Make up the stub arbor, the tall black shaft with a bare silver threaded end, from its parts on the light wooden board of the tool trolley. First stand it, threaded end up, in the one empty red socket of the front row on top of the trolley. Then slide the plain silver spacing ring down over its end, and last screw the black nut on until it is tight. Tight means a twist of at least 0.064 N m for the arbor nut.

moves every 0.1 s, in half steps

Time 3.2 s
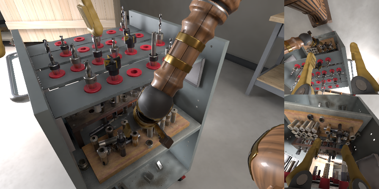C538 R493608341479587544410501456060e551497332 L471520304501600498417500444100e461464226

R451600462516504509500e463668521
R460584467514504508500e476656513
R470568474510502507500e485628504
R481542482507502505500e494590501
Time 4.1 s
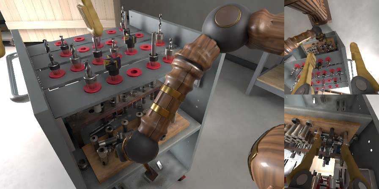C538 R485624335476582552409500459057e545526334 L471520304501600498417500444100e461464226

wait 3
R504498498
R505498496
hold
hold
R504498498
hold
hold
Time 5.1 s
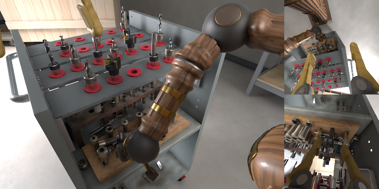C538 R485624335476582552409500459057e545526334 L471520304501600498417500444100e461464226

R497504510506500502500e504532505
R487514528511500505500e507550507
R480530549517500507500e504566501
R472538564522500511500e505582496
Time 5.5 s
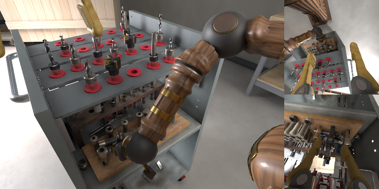C538 R483626339475579556409500459057e545530335 L471520304501600498417500444100e461464226

R475542563520500509500e508590496
R478540555e511582495
R485538546e509566491
R488534538502500501500e503554485
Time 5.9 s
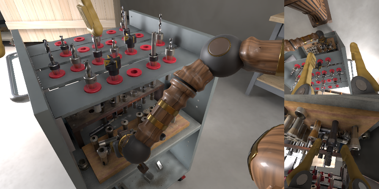C538 R478634350472572563409500459057e547542334 L471520304501600498417500444100e461464226

R494526523502500501500e500548486
hold
R502502501
hold
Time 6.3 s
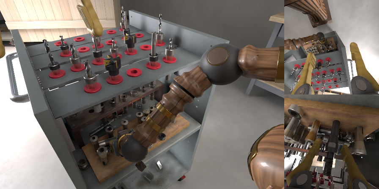C538 R477637353472572564409500459057e547545333 L471520304501600498417500444100e461464226

R502498497500500500460
R502498497500500500460
R502498497500500500460
R504498498500500500460
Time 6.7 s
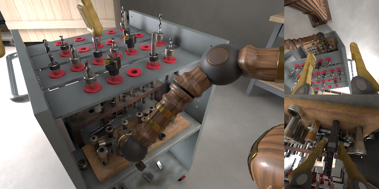C538 R477637353471572564409500459033e547545333 L471520304501600498417500444100e461464226

R504498498500500500490
R504498498500500500490
R504498498500500500490
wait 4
R502476497
R502456497
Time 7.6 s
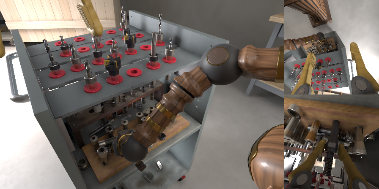C538 R477637353471572563409500459033e547545333 L471520304501600498417500444100e461464226

R502432497
R506420495
R522412486
R540404475e518434533 Le496508534
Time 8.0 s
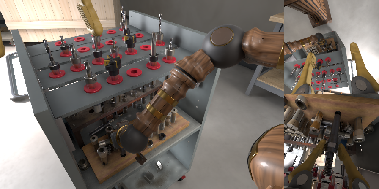C538 R478625353471572563409500459033e547534337 L471520304501600498417500444100e461464226

R563400466
R574396465
R574388479500498500500
R561378497500496500500
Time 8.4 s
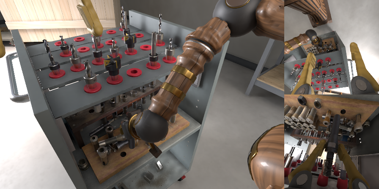C538 R489608348471572563409499458033e553518343 L471520304501600498417500444100e461464226

R550370513501494498500e565410536
R542366520503494500500
R541366522503494500500
R541364522502494501500
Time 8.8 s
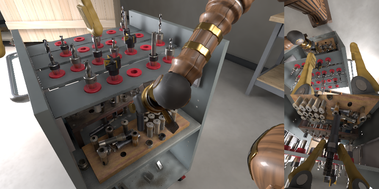C538 R497586351468572562411500455033e565500349 L471520304501600498417500444100e461464226

R541364522500494500500
R541364522500494500500e591432513
R540366523500494500500
R536368528500494503500
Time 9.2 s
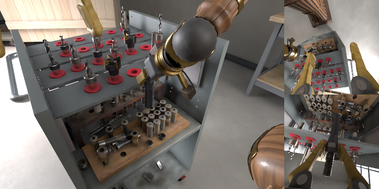C538 R504564355466572561413500451033e581485350 L471520304501600498417500444100e461464226

R521378547498494506500
R502396570496496509500e570496518
R474434592492496514500
R453472604491498516500
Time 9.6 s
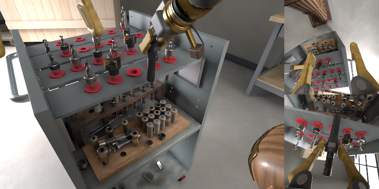C538 R504546366461572557414495449033e596480351 L471520304501600498417500444100e461464226

R447498595493500517500
R454508578494500515500
R468514551e471552524
R480516532498500506500
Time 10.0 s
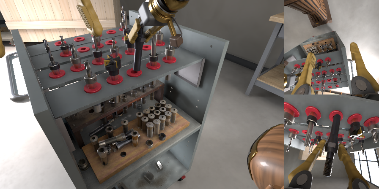C538 R496547381455571554415485449033e596486355 L471520304501600498417500444100e461464226

R490512515
hold
hold
hold
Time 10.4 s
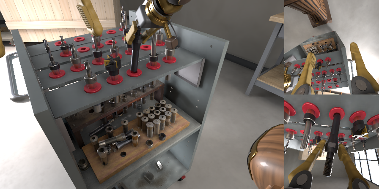C538 R494549384455571554415484449033e594489356 L471520304501600498417500444100e461464226

hold
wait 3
R502496494
hold
hold
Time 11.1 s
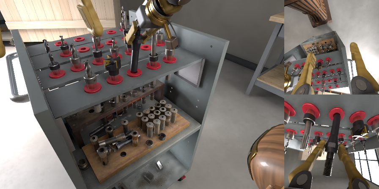C538 R494549384455571554415484449033e594488356 L471520304501600498417500444100e461464226

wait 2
R503498495
R502502494
R503506492
R506506495
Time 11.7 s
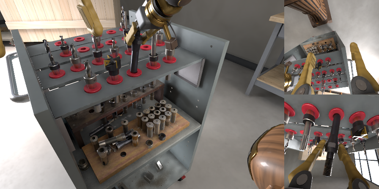C538 R494550384455571554415484449033e594489356 L471520304501600498417500444100e461464226

R510502497
R510500500
R510500500
R504502498503500495500
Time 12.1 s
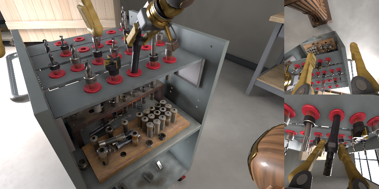C538 R495550384454571554416484449033e595489357 L471520304501600498417500444100e461464226

R499504494504500491500
R496504492506500487500
R494506488506500487500
R495510489506500487500
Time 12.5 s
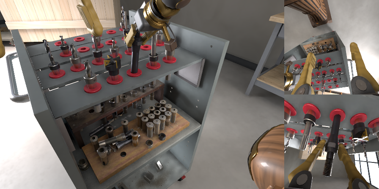C538 R494550383457571556415490449033e592488355 L471520304501600498417500444100e461464226

R495512489505500489500
R494516491503500490500
R504498498499500502500 L501500498
hold
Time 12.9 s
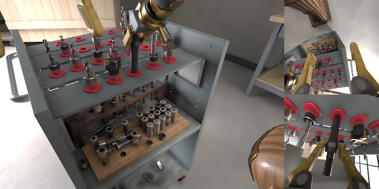C538 R492550383461571559414495448033e588487354 L471520304501600498417500444100e461464226

hold
hold
hold
hold
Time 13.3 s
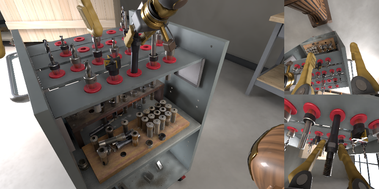C538 R493550383459571557415492448033e590487354 L471520304501600498417500444100e461464226

R504494498
R504492498
hold
hold
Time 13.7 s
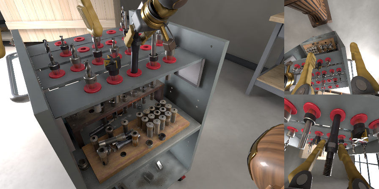C538 R493550383459571557415492448033e590487354 L471520304501600498417500444100e461464226

hold
R502494494
hold
R503494495500500503500
R505494496496500509500
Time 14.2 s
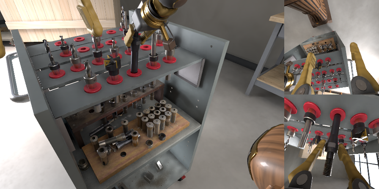C538 R493550383459571557415492448033e590487354 L471520304501600498417500444100e461464226

R507494500492500514500
R507498500492500514500
R506504499
R507506497
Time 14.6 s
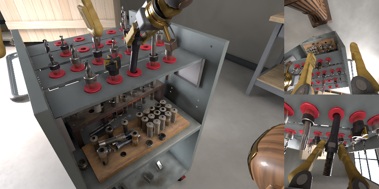C538 R494550384454570555416484449033e594488356 L471520304501600498417500444100e461464226

R508502499
R510498500
R510498500501500498500
R503500495503500495500
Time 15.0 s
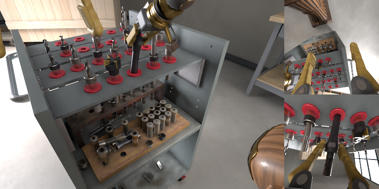C538 R495550384454570555416484449033e595488356 L471520304501600498417500444100e461464226

R499500492506500492500
R493500490507500490500
R493500490507500490500
R493502490507500490500
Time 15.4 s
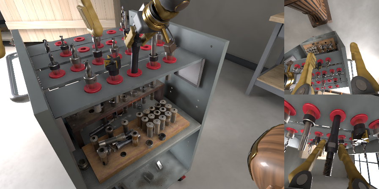C538 R493551383458570557415491448033e591488355 L471520304501600498417500444100e461464226

R493504490507500490500
R493504490506500492500
R494504491505500493500
R495506489503500495500
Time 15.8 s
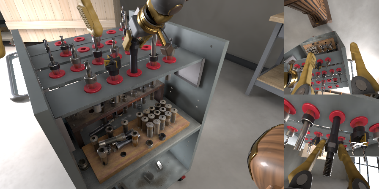C538 R492553383462571560415498448033e586487353 L471520304501600498417500444100e461464226

R496506492503500495500e468528504
hold
R500500493
hold
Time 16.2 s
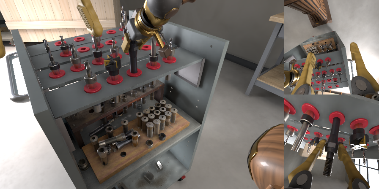C538 R491554382464571561414500448033e584488353 L471520304501600498417500444100e461464226

hold
hold
R501510496
R501526496
R502540494
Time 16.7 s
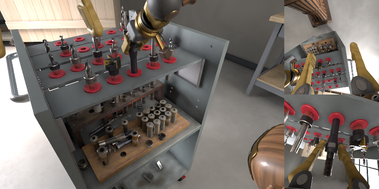C538 R491556382463571560415500448033e584489353 L471520304501600498417500444100e461464226

R503544495
R503544495
R503542495
R503542495
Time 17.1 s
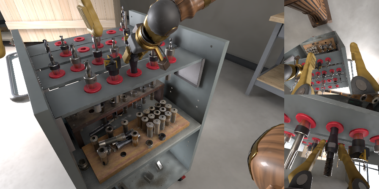C538 R491564382463571560415500448033e582492354 L471520304501600498417500444100e461464226

R503536495
R503522495
R502512494500500500519
hold
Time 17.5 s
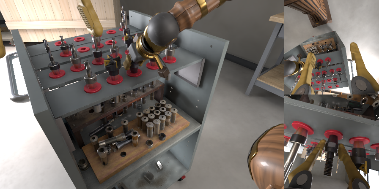C538 R491569382463570560415500448038e580495355 L471520304501600498417500444100e461464226

hold
R504500498 L502500497
hold
hold
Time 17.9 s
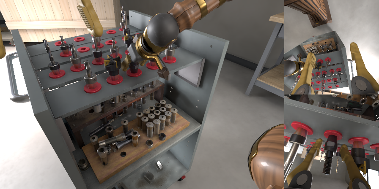C538 R491569382463570561415500448052e580495355 L471520304501600498417500444100e461464226

hold
R514498480497500498500e495518507
R526496460493500495500e501512506
R543492430489500492500
